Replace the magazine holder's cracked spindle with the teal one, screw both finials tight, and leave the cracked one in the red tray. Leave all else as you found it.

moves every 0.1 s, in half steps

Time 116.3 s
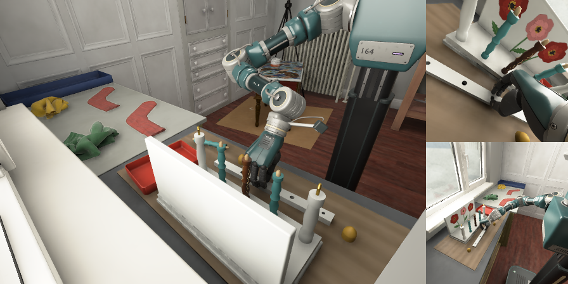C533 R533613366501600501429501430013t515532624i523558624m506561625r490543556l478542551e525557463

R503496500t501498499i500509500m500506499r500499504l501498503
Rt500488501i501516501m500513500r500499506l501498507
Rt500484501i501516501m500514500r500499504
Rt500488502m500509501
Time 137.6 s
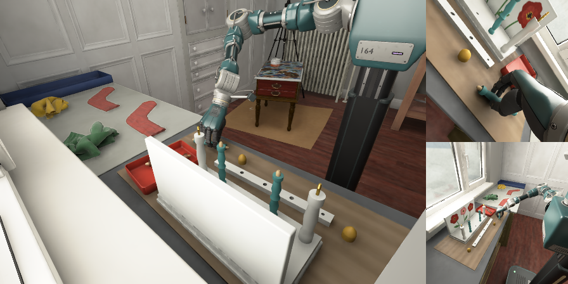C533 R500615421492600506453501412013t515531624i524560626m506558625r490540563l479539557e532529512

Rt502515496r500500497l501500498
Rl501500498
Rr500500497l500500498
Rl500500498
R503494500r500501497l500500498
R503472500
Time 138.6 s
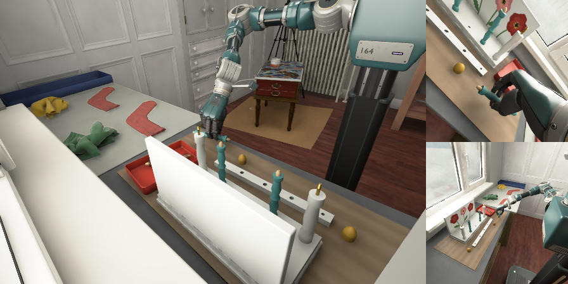C533 R501605419493600500449497414013t515531624i524560626m506558625r490541557l478541552e534524515

R515470466470522493500
R518480466469524492500
R518482466468524493500r499501499
R518482466468524493500
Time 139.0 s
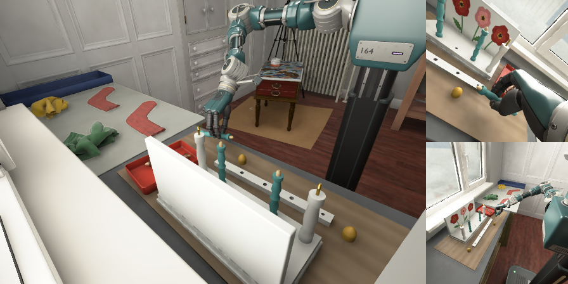C533 R504599411497598480435483426013t515531624i524560626m506558625r490542557l478541551e534524515

R517480465469524492500
R519482464469524492500
R519482464468524493500
R519482464466524492500
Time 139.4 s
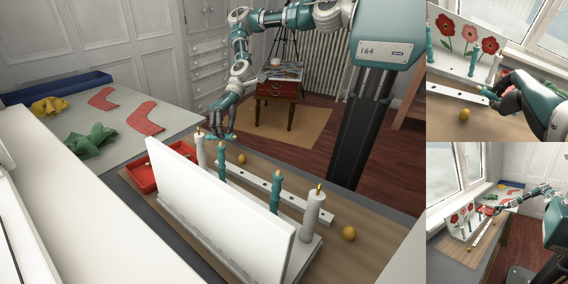C533 R507596404498591460423473443013t515531624i524560626m506558625r490542556l478541551e534527514

R518482466466524492500
R519484464469524492500
R519484464469526492500e490532477
R519484464469524492500
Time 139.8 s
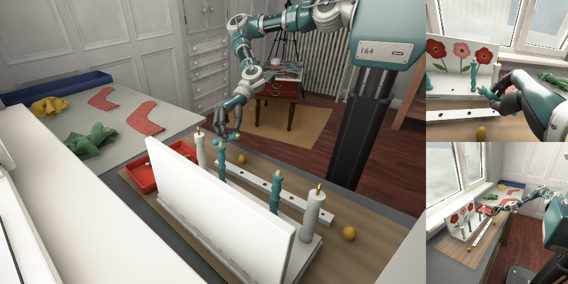C533 R511591395493579439411467467013t515531624i524560626m506558625r490542556l478541551e532534510

R519482464468524493500
R521484466469524492500
R522484464469524492500
R521484463469524492500
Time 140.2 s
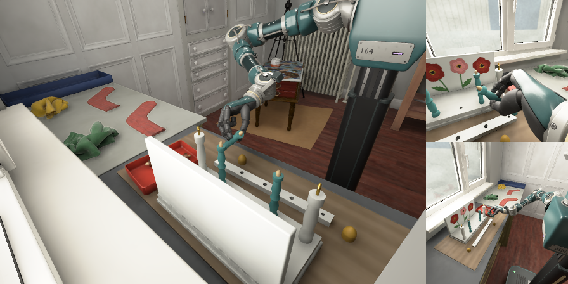C533 R514587387486564424406468490013t515531624i524560626m506558625r490542556l478541551e531544504

R522486464469524492500
R521486463468524493500
R522486464469524494500
R521486463470524493500
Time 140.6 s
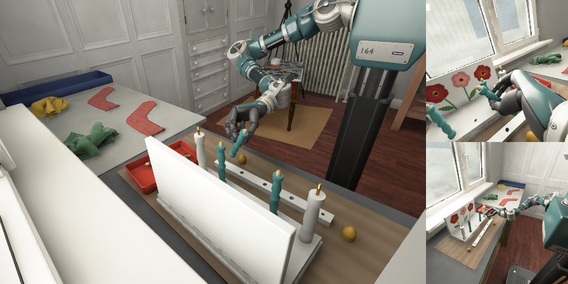C533 R518584379475547415404474513013t515531624i524560626m506558625r490542556l478541551e532558494

R521486463469524492500
R522486461469524492500
R522486461469524492500
R520486457470524493500e540570430
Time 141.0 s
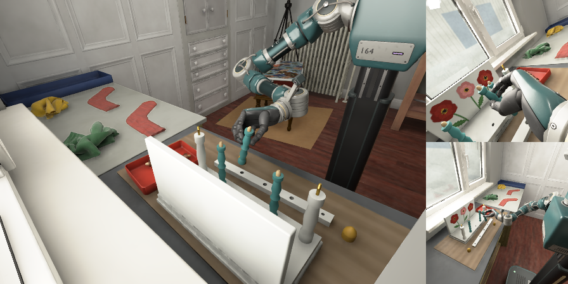C533 R521580370463530412407485534013t515531624i524560626m506558625r490542556l478541551e537572481

R516488452470524493500e560580427
R505494441472522494500e573580420
R493502432476518495500t503515496i498490497m500496499r500501500e574568418
R483508437485512496500e559546432
